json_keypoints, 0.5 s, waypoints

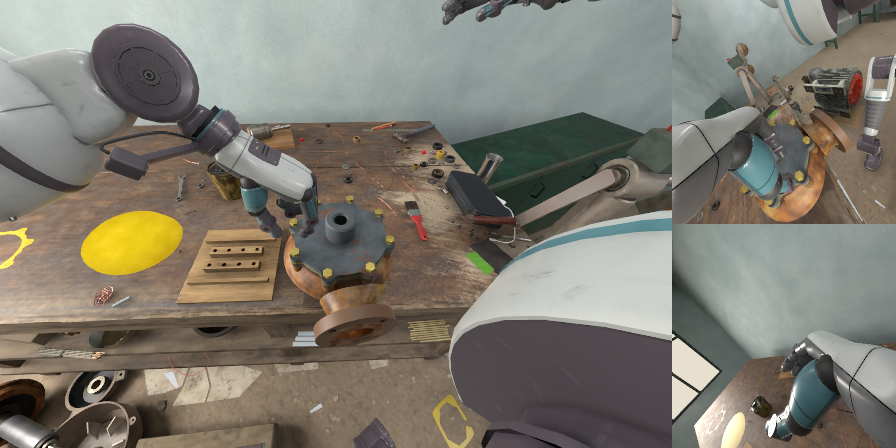R 547 -679 507, 31 87 -38, 94 -34 -2, 84, tips 21 6 153, 30 110 155, 6 110 155. L 454 -146 257, 1 1 -100, 59 80 1, 13, tips 22 -34 153, 23 -81 155, 9 -54 93. Base. Head -38 48. Camera 202 -49 557, 53 -42 -74, -62 -78 0
{"right": {"points": [509.4, -784.0, 552.8, 497.7, -661.7, 508.1, 595.3, -697.2, 506.2], "thumb": [21.0, 5.8, 153.2], "index": [30.2, 109.9, 155.0], "middle": [5.7, 110.2, 154.8]}, "left": {"points": [453.5, -146.7, 377.2, 464.4, -132.5, 257.4, 444.5, -159.3, 257.0], "thumb": [21.6, -34.0, 153.4], "index": [22.9, -81.4, 154.9], "middle": [9.0, -54.1, 93.2]}, "base": [0.0, 0.0, 0.000], "head": [-0.670, 0.837]}

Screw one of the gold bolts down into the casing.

{"right": {"points": [509.8, -783.4, 552.7, 498.4, -661.1, 508.0, 595.6, -696.5, 506.0], "thumb": [20.6, 5.7, 153.2], "index": [30.2, 110.1, 154.9], "middle": [5.5, 110.9, 154.8]}, "left": {"points": [453.4, -147.1, 382.0, 464.0, -132.5, 262.2, 444.6, -158.7, 261.8], "thumb": [39.6, -42.0, 153.4], "index": [22.9, -91.4, 155.9], "middle": [8.0, -55.1, 96.2]}, "base": [-0.3, 0.0, -0.001], "head": [-0.667, 0.837]}
